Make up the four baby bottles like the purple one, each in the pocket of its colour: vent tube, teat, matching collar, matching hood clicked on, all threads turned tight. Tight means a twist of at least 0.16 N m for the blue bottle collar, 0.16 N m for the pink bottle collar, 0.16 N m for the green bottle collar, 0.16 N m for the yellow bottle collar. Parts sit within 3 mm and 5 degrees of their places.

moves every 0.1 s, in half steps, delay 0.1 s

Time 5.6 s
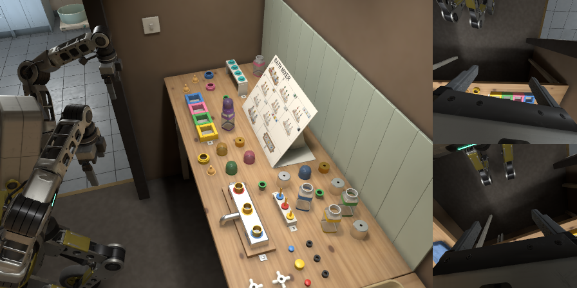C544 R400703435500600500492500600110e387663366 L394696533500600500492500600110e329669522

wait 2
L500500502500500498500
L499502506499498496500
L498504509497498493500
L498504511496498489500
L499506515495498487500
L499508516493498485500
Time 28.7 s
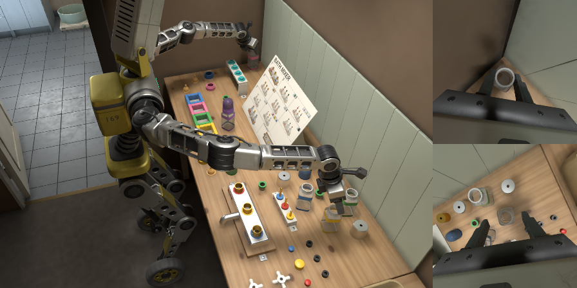C544 R589731422534594500500500400070e498673421 L541743684539580546576500435038e457685627

L500482500
L500456500
L497430496
L489404486500498500500e473436519
L478396470500494500500e457420522
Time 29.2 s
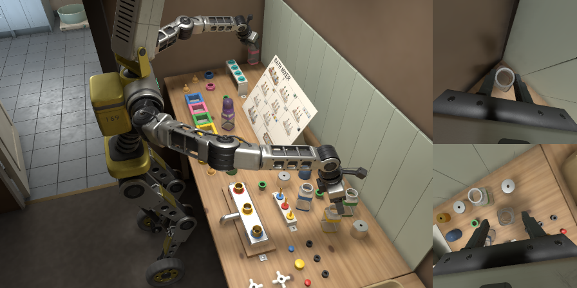C544 R589731422534594500500500400070e498673421 L541729683539580546576500435038e453676630

L460418449500486500500e446428527
L446450431498478500500e442450527
L437470416498470500500e449468522
L429476406500464500500
L423482397500460502500
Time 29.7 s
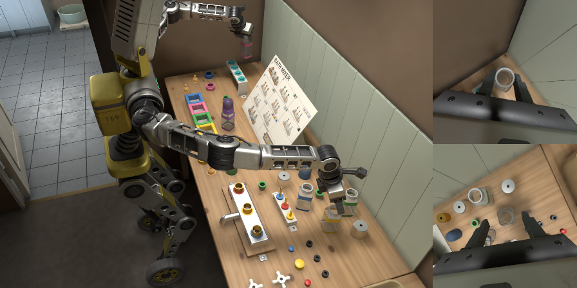C544 R589731422534594500500500400070e498673421 L526715663529579554589499454038e439663636

L423486393500456502500
L423494393498452502500
L423498393498450500500e517476483
L423500393498448500500e524470475
L421502393498448502500e531470470
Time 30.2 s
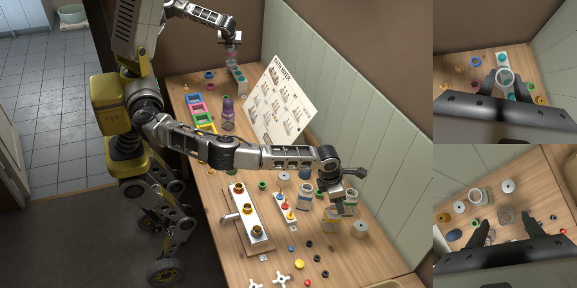C544 R589731422534594500500500400070e498673421 L505712635504580561600499495038e439655633

L420506391498450502500e535480469
L422510391500450502500e537486469
L422516391498450502500e538482464
L422520391498452502500e536470454
L423526393498456502500e536474454
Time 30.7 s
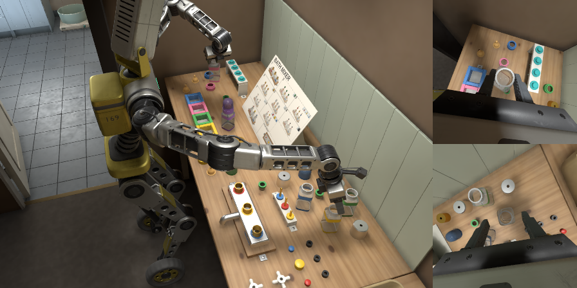C544 R589731422534594500500500400070e498673421 L484715606476579556592499539038e448649624

L425536394498458500500e539490458
L433548405498464500500
L445556425498472500500
L464556448498480502500
L480548471498488502500
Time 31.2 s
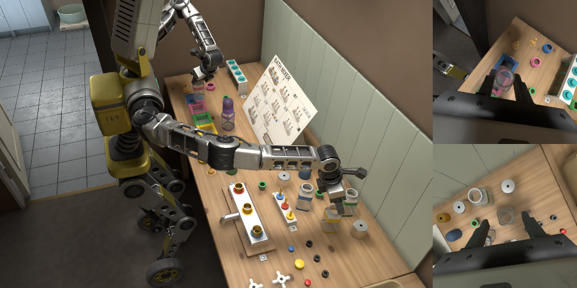C544 R589731422534594500500500400070e498673421 L468727585461579547577499564037e458651615

L493532487
L499516496
hold
hold
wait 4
R502520502 L502502502500502500500
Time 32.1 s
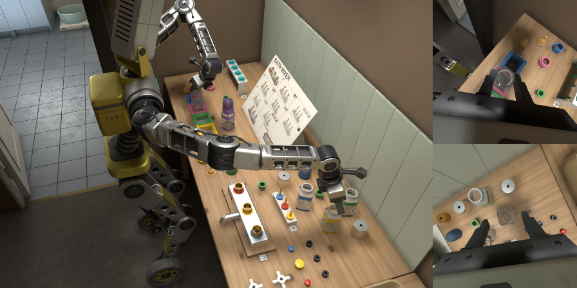C544 R589731422534594500500500400070e498673421 L467731583460579546576500565037e460653614

R505544503500498500500 L505504503500504500500
R505564503 L503508504
R504572501 L500512502
R502564500 L500518500
R502546500 L500524500
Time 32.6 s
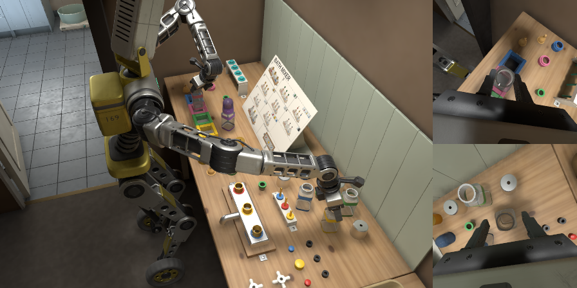C544 R589746422534594501501500400070e500680424 L467733584461579547577500564037e461655614

R500526500 L500532500e509512496
R500510500500500500475 L500534500e511514494
R500502500 L500528498e509514496
L500520500e506510499
L500510500
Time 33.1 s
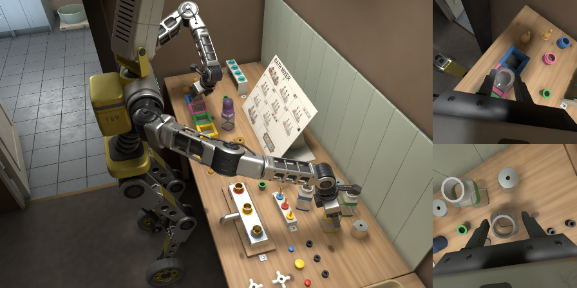C544 R590751422534594501501500400070e501682424 L467741584461579547577500564037e464659613

L500504500500500500516
R500492500
R500480500
R500454500500500500494
R500426500 L500498500
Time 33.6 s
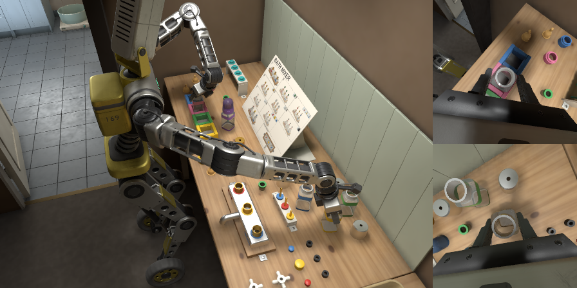C544 R590748422534594501501500400049e500679423 L467742584461579547577500564053e464659613

R500394500 L500488500
R495376505 L500472500498500498500
R475382527500498500500e474440481 L505448507
R449404554 L514430522498502498500
R427436579500496500500 L534430552493502495500
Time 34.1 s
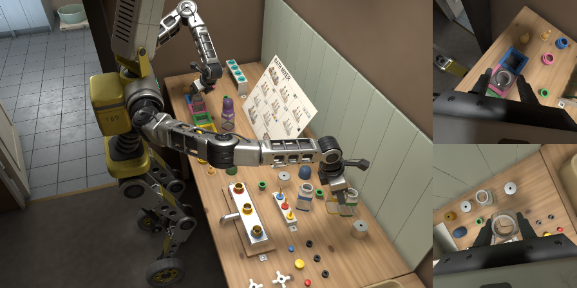C544 R586719426535594501502500400049e494666418 L468734585462580546577500564053e459653616

R414460596e455494456 L556440583490502492486
R410476603500496502500 L570456603488504488500e437494553
R410482603500494502500 L574474610485504487500e444504547
R408488603500492502500 L574486612483504487500e455516541
R408494605500492502500 L574496612483506487500e468524533
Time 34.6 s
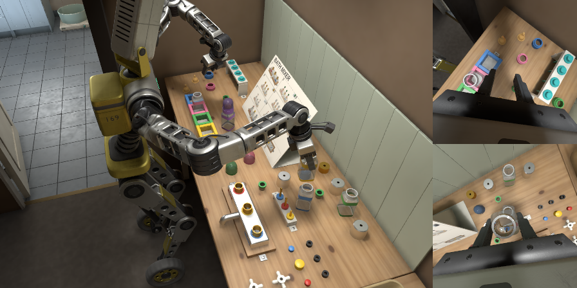C544 R565710449535594501506499400049e485664410 L483722606470587538578500562039e445652627

R408498605502494502500 L577506614483506485500e482528524
R406500605502494502500 L577514614483506485500e497528515
R406502607500492502500 L576524610483506487500
R408504607500492502500 L573536604485504487500
R408508605500492502500 L562550588490504488500
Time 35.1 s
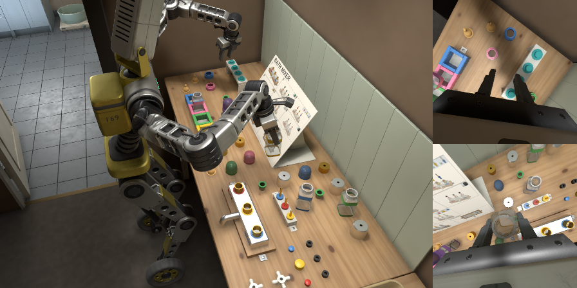C544 R538708480535594504513499401049e487658414 L504724639483596522581501558039e444662633

R406510605500492502500 L545558565492504491500
R406514605500492502500e537452576 L529552537
R406518605502492502500e536450593 L515542515499502496500
R406520605502492502500e536454605 L507526503
R406524605501492504500e533460622 L502512500
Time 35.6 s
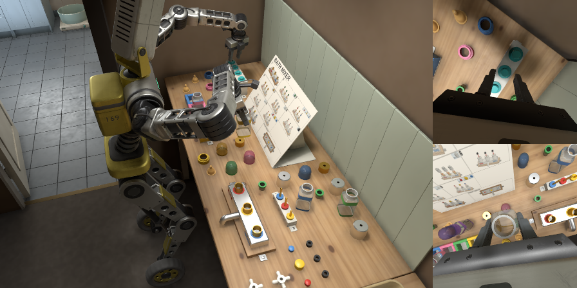C544 R513711508535593506519499402049e496646436 L513737651489598516582500557039e449670632

R408532605501492504500e525468634 L502504500500500500500
R410540603502494502500 L500502500
R413552600502494502500
R420564593500494502500
R435574574500494502500
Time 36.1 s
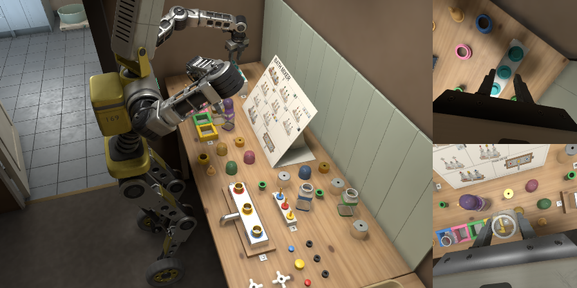C544 R489722534534594508525499403049e500642475 L513737651489598516582500557039e449670632

R455576551502496502500
R475564529
R488546512
R495524505e499508516
hold
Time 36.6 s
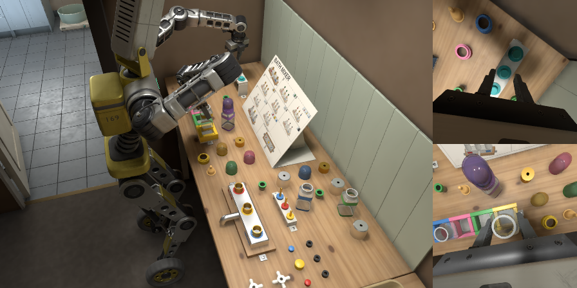C544 R481738543533594509527500404049e500648490 L513737651489598516582500557039e449670632

R500502500
hold
hold
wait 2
R500506500
R500516502 L500502500
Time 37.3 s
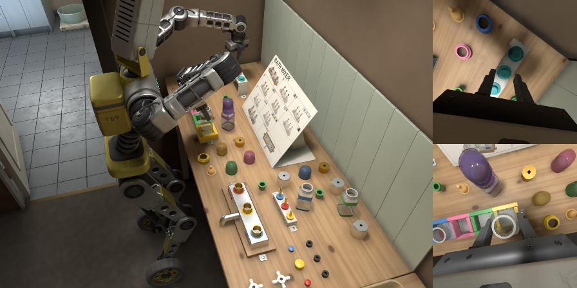C544 R481739544533594509527500404049e500649490 L513737651489598516582500557039e449670632

R500522502 L500514500
R500524500 L502526500
R500530500 L502534500
R500534500 L502536500
R500528500 L500526500
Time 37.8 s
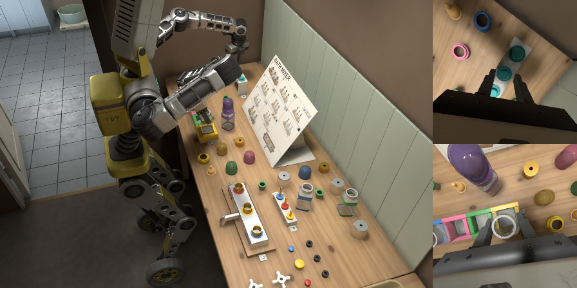C544 R481745544533594509527500404049e501652493 L513742651489598516583500556039e450673632

R500520500 L500512500500500500478
R498510500 L500502500
R500504500500500500513
hold
R500502500
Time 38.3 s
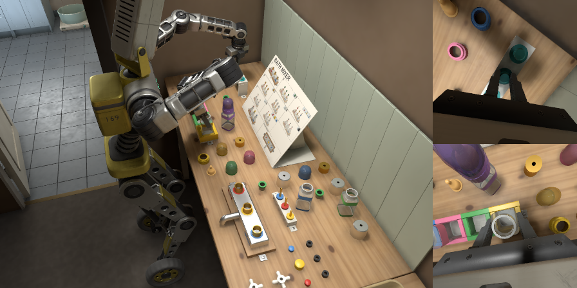C544 R481749544533594509527500404061e501655495 L513746651489598516582500557021e450674632

L500500500500500500496
R500498500 L500498500
R500488500 L500492500e502490498
R500472500 L500482500
R500446500 L500458500
R504422497e491450463 L500432500
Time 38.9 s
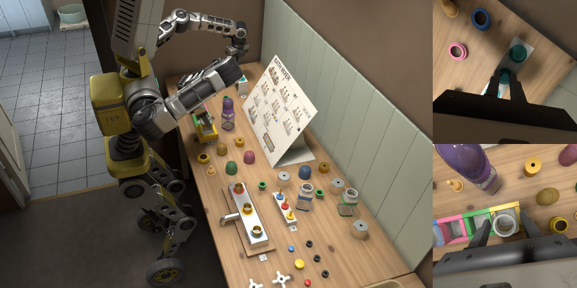C544 R481745544533594509527500404062e501652492 L513743651489598516583500556021e450672631

R517408484e492446438 L497402496
R535410469500500500508e498454415 L491386485
R565440445500502498500e508476393 L471400455
R592470426501504496500e511496378 L449426424
R604488415501506496500e509510374 L435452404
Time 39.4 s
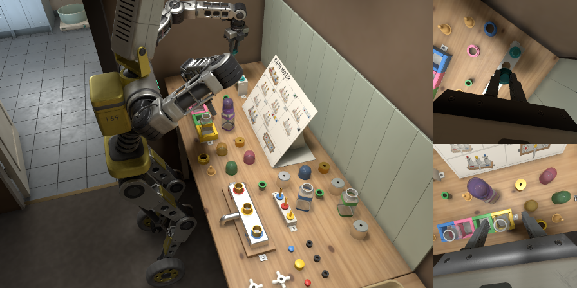C544 R489726537534594510527500404070e501642475 L511720647489598516583500556021e445661632

R604494413501508494500e499516378 L429470395
R604496413500510492500e491522388 L427484394
R604496413500510492500e484528395 L427492394
R606498415500510492500e482532404 L428496391
R606500415500510492500e478532417 L426500390
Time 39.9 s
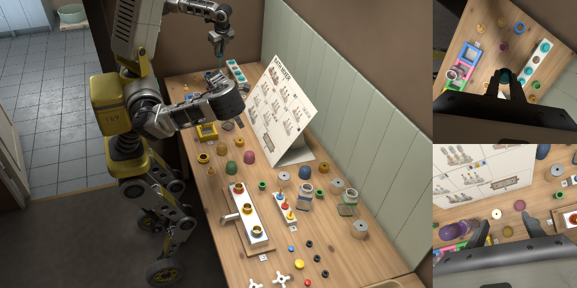C544 R520723512540591508519500402070e499649437 L490711617490598517583499556021e430654637

R606500413500510490500e478538425 L426504390
R604498413500512490500e481550430 L429508393
R604502413500512490500e481546445 L437512404
R606502415500510490500e484544456 L448516420
R606502415500510490500e487542466 L463520444
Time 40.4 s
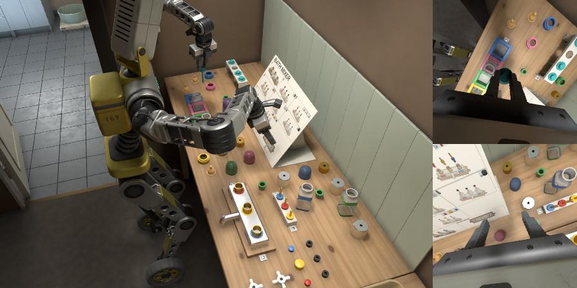C544 R548723488548588504509500400070e493661420 L472713590489598517583499556021e431649633

R604504415500512492500 L477522466
R604504415500512490500 L489516484
R604504417500510490500
R604506415500510492500
R604508417500510492500e520512519 L502502500
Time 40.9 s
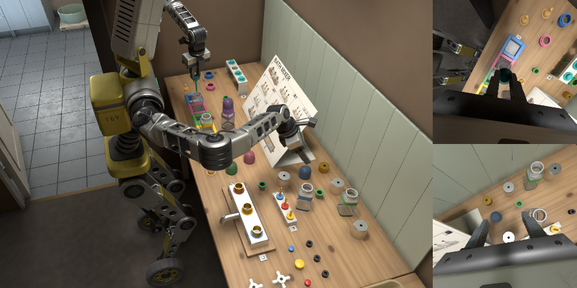C544 R574724467554584500500500400070e493667417 L467716584489598516583500556021e433648632

R605512419500508492500e526508530
R603516421499506492500 L500500500
R592518429499506492500
R575522443501506494500
R550524464
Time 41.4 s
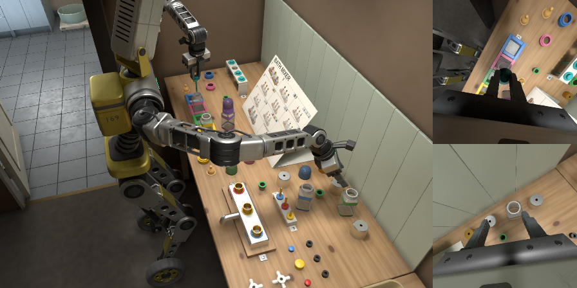C544 R602729442559581495492500400070e502674427 L468716583489598516583500556021e433648632

R532522484
R516514497500500498500
hold
R500502502
hold
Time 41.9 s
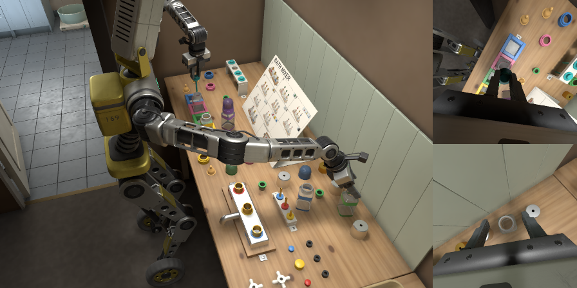C544 R608733438560580495491500400070e504677431 L468716583489598516583500557021e433648632

hold
hold
R500518502500492500500
R501538504500486500500
R500556500500488500500
R498562502500490500500
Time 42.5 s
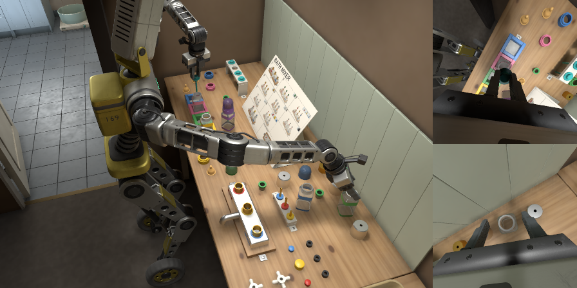C544 R608737439560580498496500400070e505680431 L468716583489598516583500557021e433648632

R498556502
R500540500
R500522500
R500510500500500500475
hold
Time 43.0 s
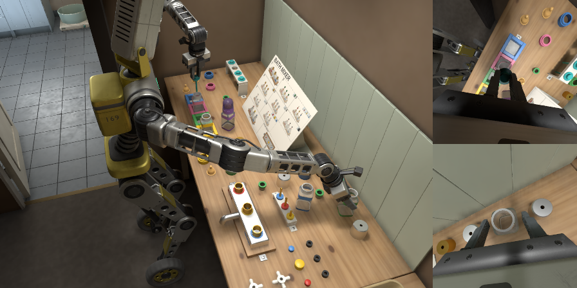C544 R608750439560580500501500400070e505686432 L468716583489598516583500557021e433648632

hold
hold
R500500500500500500493 L500504500
R500494500500500500504 L500518500
R500482500 L502534500
R500454500 L502556502e518514501
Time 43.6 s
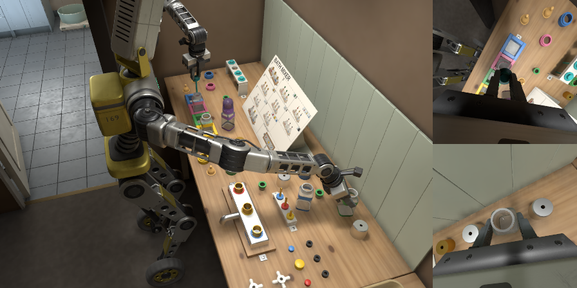C544 R608749439560580500501500400049e505686432 L468719583489598516582500557021e435650633

R494426501500498500500 L500572502e522520500
R474402511500492500500 L498572500
R449390522500486500500 L500560498
R425398535500480500500 L500540500
R407416548500472500500 L500524500
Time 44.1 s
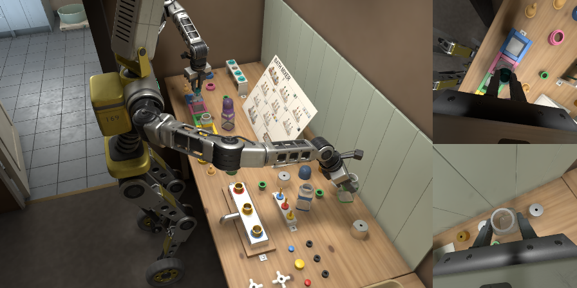C544 R600726442561579505508500400049e496673419 L468736583488598516583500557021e440656633

R397436558500468500500 L500512500
R392448563502466502500e439496445 L500506500500500500513
R389458570502462502500e447502455
R388466574500460502500e452504464
R389472578500458502500e462510473
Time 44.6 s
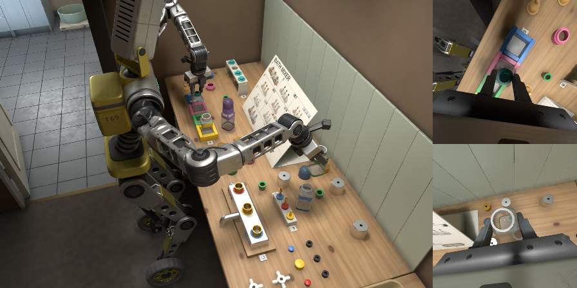C544 R572710459557579523538500408049e480672405 L468738584489598516582500557034e441657633

R389478582500456502500 L500498500
R392482584500456502500 L500490500
R392484588500456502500 L500474502
R395488589500454500500 L508452509
R395492591500454500500 L520438521498500498500
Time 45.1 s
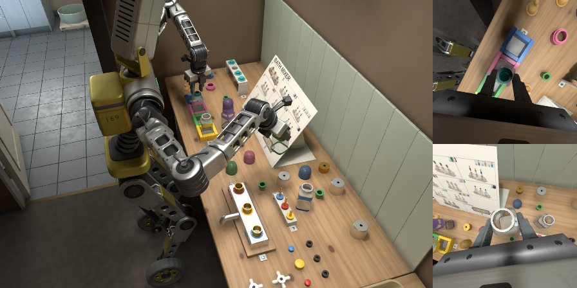C544 R543705481543580543571500429049e475674401 L468734584489598516583500556034e439655633

R398494595500454502500e517478513 L543436545497500496500e459486512
R401496598500454502500 L564446569495500497506e462496515
R403498600500454502500 L577462583493500497500e474510515
R405500601500454502500 L580478589493500495500e488516512
R408502603500456502500 L583490592493500493500e500518508
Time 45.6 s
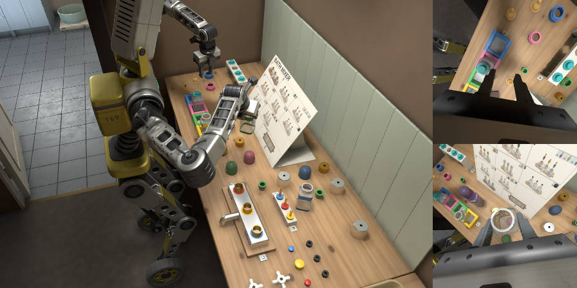C544 R516704506522580556594499465049e484666409 L483720600491599511582501557040e431655637

R408504605502458502500 L585500592493500493500e513516502
R412508606502460500500 L585510592493500493500e526518497
R415510608502460500500 L584518590493500493500e535522493
R417514611500462502500 L582532588495500493500e545528489
R422518613500466502500 L577548581495500495500e552534484
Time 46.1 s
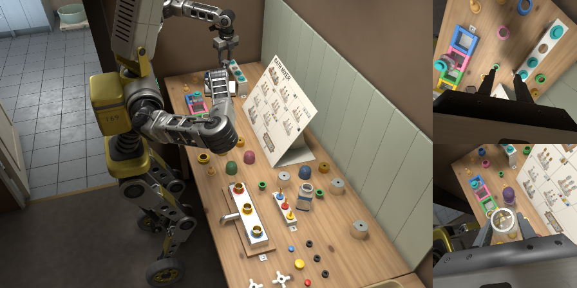C544 R492706535499580560600499502049e500654434 L505721625497600503582501557040e438661636

R426524614502470502500 L561560564497500494500e548540487
R431536611502472502500 L543566543497500496500e537540489
R448564591502480500500 L525556522499500496500e523528494
R466592566502488500500 L512542508
R484602534 L502522502
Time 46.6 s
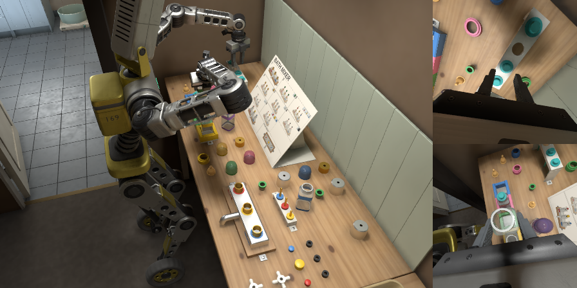C544 R475718562485580558597500526049e508654467 L517736637500600500582500557040e447669633

R496596511 L500508500
R500572502 L500502500500500500500
R500546500500500500500
R502524500
R500510500
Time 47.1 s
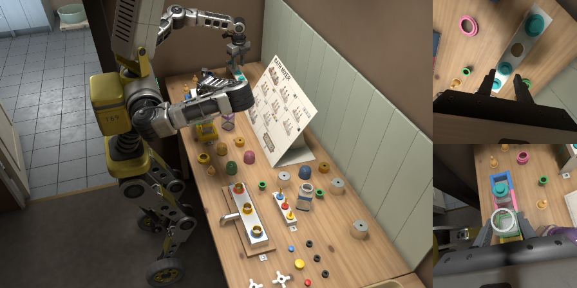C544 R473737564483580558596500527049e510664473 L517738638500600500582500557040e447670633

R500502500
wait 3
R500500500
hold
hold
R500508500
R500516500 L500502500
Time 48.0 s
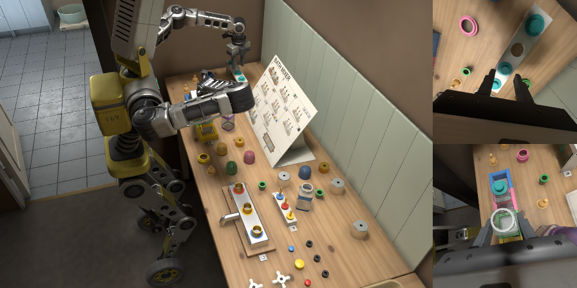C544 R474738564484580558596500527049e511664473 L517738637500600500582500557040e447670633

R500522500 L502514500
R498524500 L502526500
R500530500 L502534500
R500534500 L500536500
R500530500 L500526498
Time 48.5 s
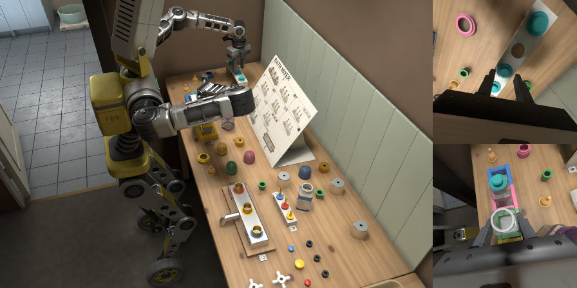C544 R473745564483580558596500528049e512671474 L518744637500600500582500557040e448673633

R500520500e501510506 L500512498500500500478
R502510500e500500502 L500502500
R500504500500500500513
L500500500
hold
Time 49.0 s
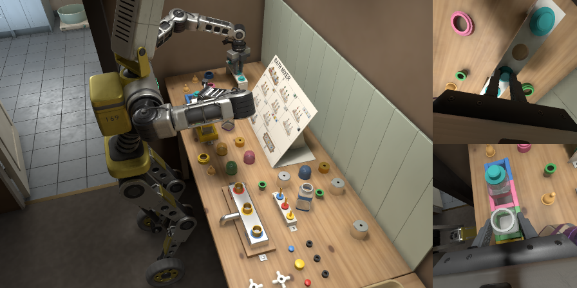C544 R473749564483580558596500528062e512672475 L518746637500600500582500557021e448674633

L500500500500500500496
R500498500
R500488500 L500494500
R500474500 L500482500
R500452500 L500458500
R502430500 L500432500e491464498
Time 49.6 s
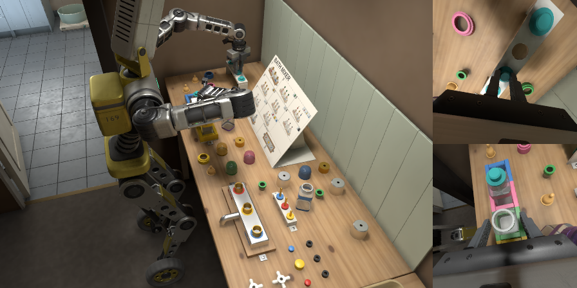C544 R473745564483580558596500527062e511668474 L518744637500600500582500557021e447672633

R509408492494506499500 L500404500
R517396483487512496500e473414475 L499386494
R536402467479520496500 L489394474
R555416449471526495500 L478414447
R571438434467530496500 L466446417e470462504
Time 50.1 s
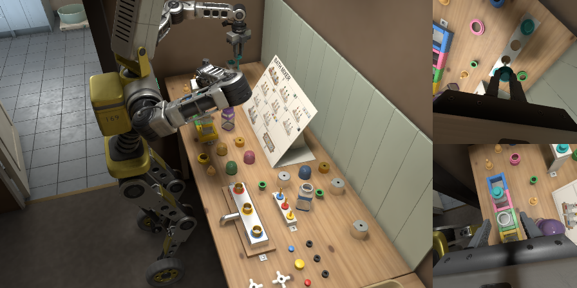C544 R480720559492586550599500516062e505649465 L516718633500600500582500557021e443660633

R577458424465532498500 L457474394e471470506
R583474421464534501500 L454490385e476476503
R586484418462534503500 L454494385
R588494418464532505500 L453496383
R589502420466530504500 L453498383
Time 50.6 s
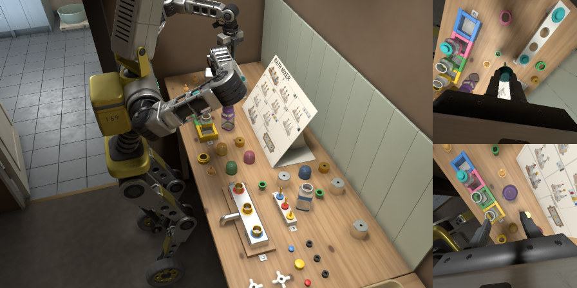C544 R501711538502598520599501486062e501644456 L504711605500600501582499557021e438653633

R580512428472524503500 L453500381e512474479
R564518439480518504500 L453502381e521470472
R545522457488512502500 L453504381e528470466
R526522477492508501500 L453504383e535472459
R512516490 L453506383e539472450
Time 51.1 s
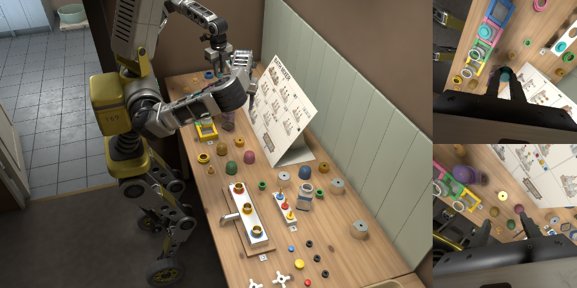C544 R517713523500600502595501470062e502646453 L493711576500600501582499557021e443647627

L454510385e544472441
L460514396e541476439
L467516415e536482444
L477516441
L485516464
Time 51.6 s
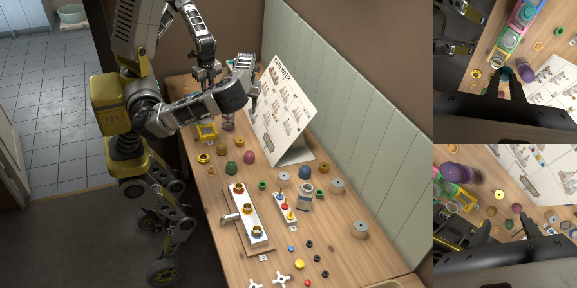C544 R518715522500600500595500468062e503647453 L481715547500600501582500557021e454640609

L495512483
L499506494
hold
hold
hold
hold
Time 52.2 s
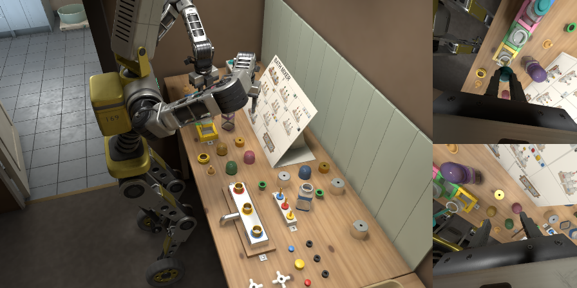C544 R518715522500600500595500468062e503647453 L479717543500600500582500557021e456640608

hold
L502516500
L502536500
L502558500
L500572500e524522487
L498572500
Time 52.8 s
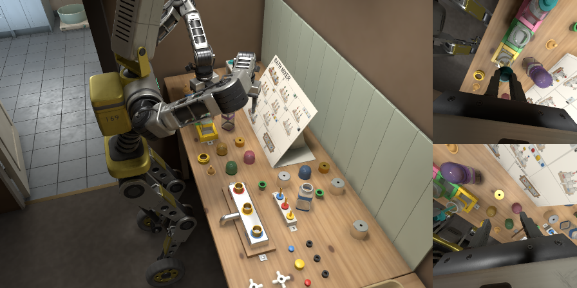C544 R518715522500600500595500468062e503647453 L480728543499600500582500557021e460644606

R500500500 L500560500
L500540500
L500524500
L500512500
L500506500500500498513
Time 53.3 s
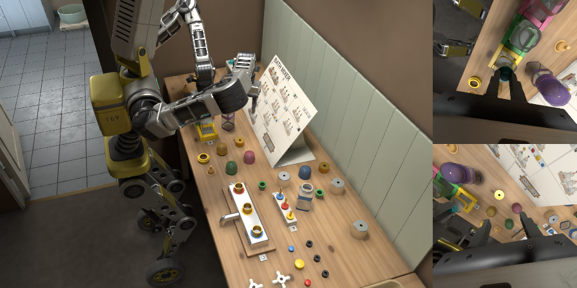C544 R518715522500600500595500468062e503647453 L480738543500600500582500557021e464649604

hold
L500502500500500500500
hold
L500498500
L500488500
L500474502
